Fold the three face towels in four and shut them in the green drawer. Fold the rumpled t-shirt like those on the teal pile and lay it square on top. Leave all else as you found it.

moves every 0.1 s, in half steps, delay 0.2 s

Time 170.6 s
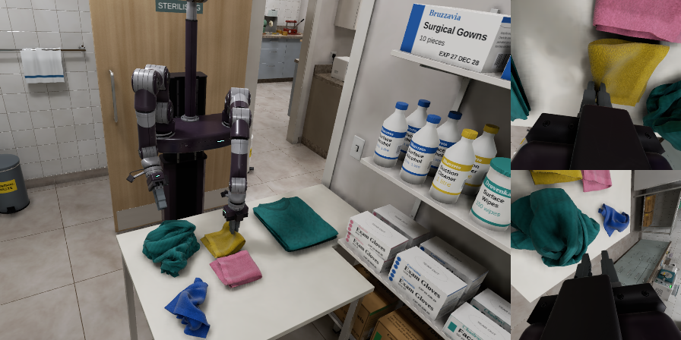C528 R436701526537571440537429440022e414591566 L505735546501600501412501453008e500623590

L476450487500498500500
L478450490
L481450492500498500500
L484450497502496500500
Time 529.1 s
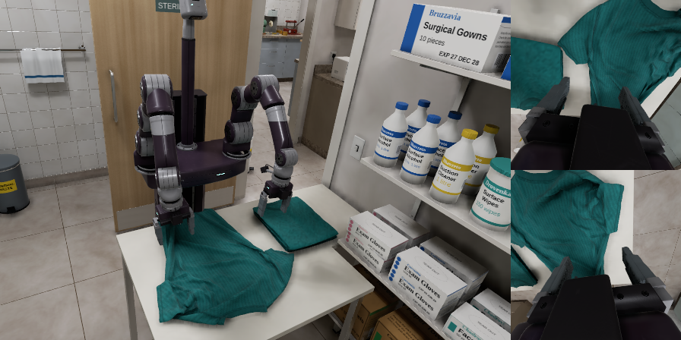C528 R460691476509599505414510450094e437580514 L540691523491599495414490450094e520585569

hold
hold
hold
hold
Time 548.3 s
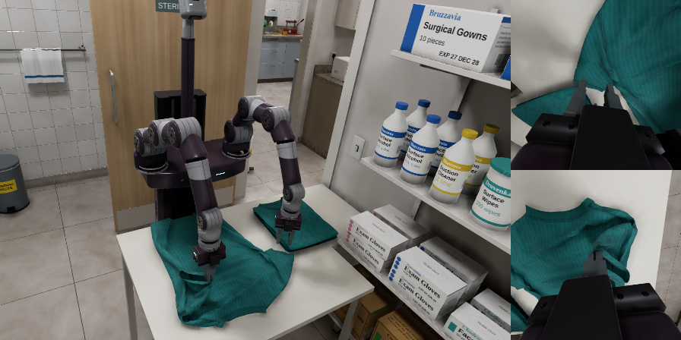C528 R492721463506599491415500447002e462608502 L557722519499600500400499504036e534609553

R539526522498492498500 L521516518500512500500
R533526520498492498500 L514514513500512498500
R527524519500494498500 L507514507500508498500
R523522517500494498500 L503514507500506500500
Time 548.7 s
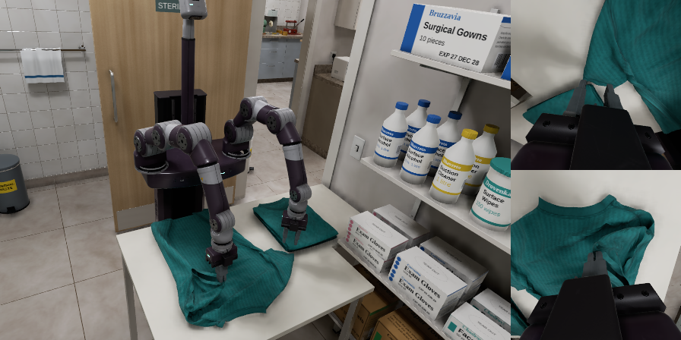C528 R502727468506599490418499442002e469614504 L564726524499600500401499513036e539611555

R520524514 L501514504500504500500
R520524512500496500500 L502514502
R518524514500494500500 L502516502500502500500
R518522514 L501516504500504500500
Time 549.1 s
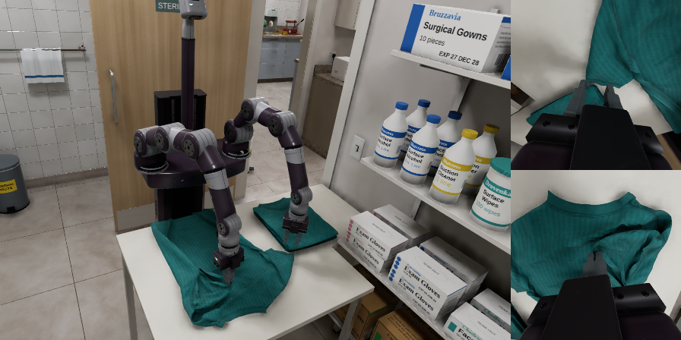C528 R508733472507599490421500439002e474621506 L565730525499600500402499519036e541615555

R518522514500496498500 L499514504
R514518511 L500510502500502498500
R509512508500496500500 L500506502
L498502500498502500500
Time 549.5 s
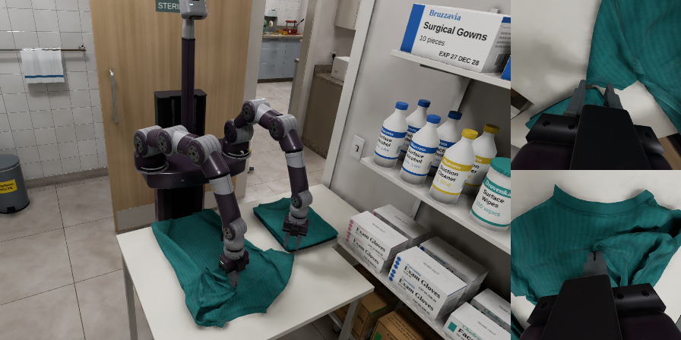C528 R513738475508599491423500436002e477625507 L566733526499600500402499521036e542617554

hold
hold
hold
hold
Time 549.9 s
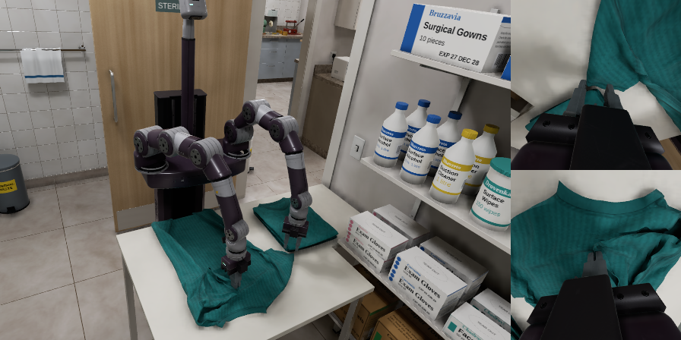C528 R514740475508599491424500435002e477626507 L566734525499600500402500522036e542618554

hold
R496498499 L496496501
R494498499
hold
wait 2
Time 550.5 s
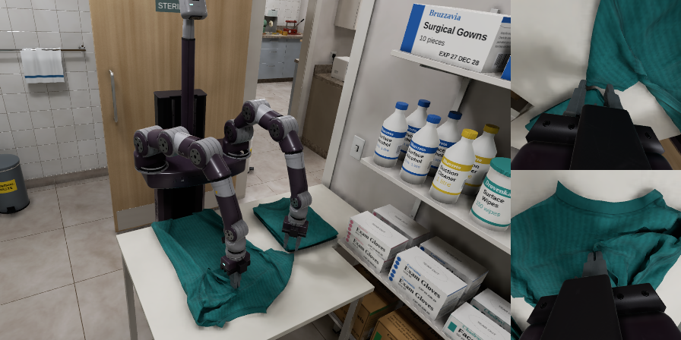C528 R513739475508599491424500435002e477626507 L566734525500600500402500522036e542617554

R500500502
R503500505
R507500507498498498500
R512500512
R517500515500496500500
R519502516
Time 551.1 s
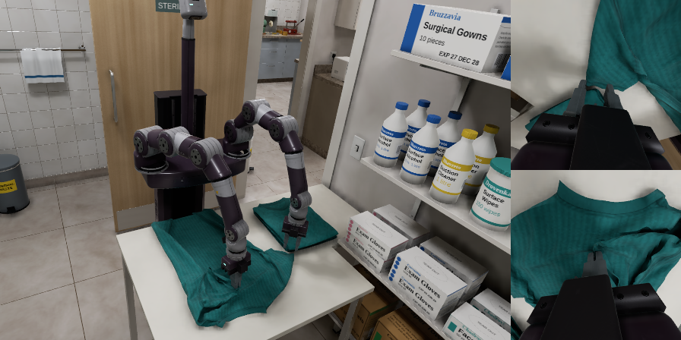C528 R514740475508599491424500435002e478626507 L566734525499600500402500522036e542617554

R518502514
R517502515500496498500
R518500514
R514500511
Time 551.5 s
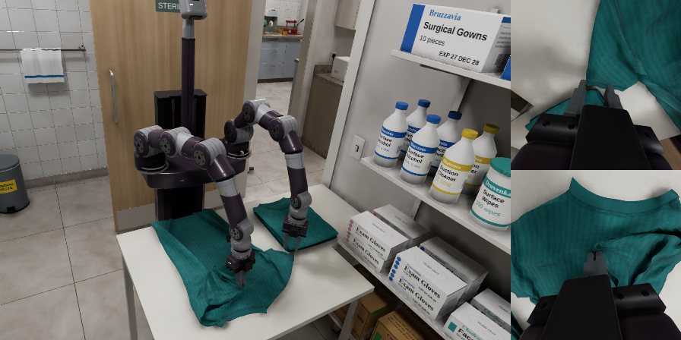C528 R518741479508599491425500434002e480628509 L566734525499600500402500522036e542617554

R509500508
R503498505
hold
hold
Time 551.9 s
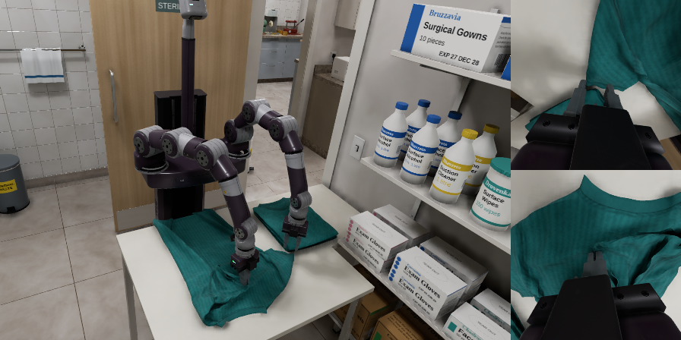C528 R522741481509599491426500433002e482629511 L566734525499600500402500522036e542617554

hold
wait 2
R496504499500498500500
R494508499
R493512497
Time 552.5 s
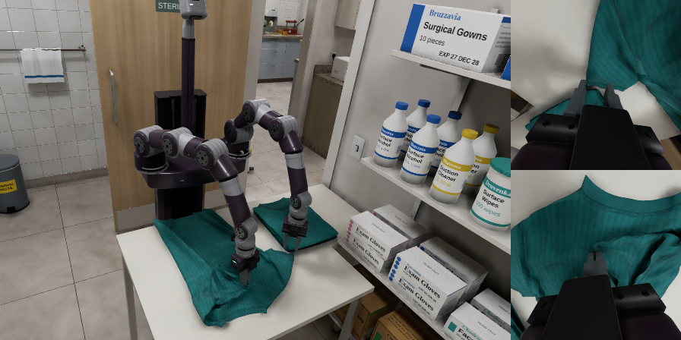C528 R522741481509599491426500432002e482630511 L566734525499600500402500522036e542617554

R493516497
R492514499498500502500
R494508499
hold
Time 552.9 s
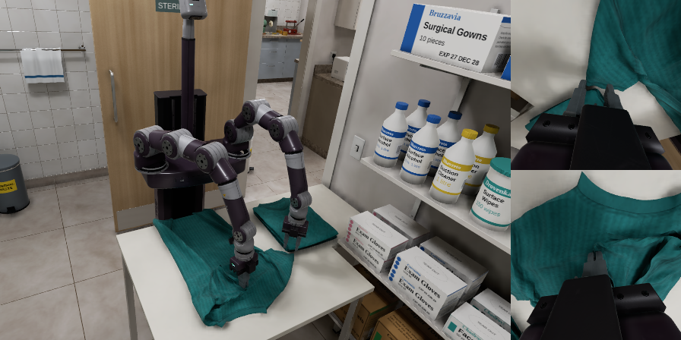C528 R521745480508599491427500432002e482632510 L566734525499600500402500522036e542617554

R498500502
hold
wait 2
R498498502500500500526
hold
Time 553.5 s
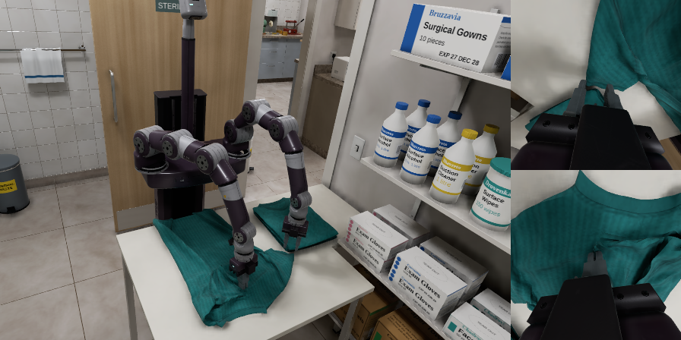C528 R521745480508599490426499432002e482633510 L566734525499600500402500522036e542617554

hold
hold
hold
hold
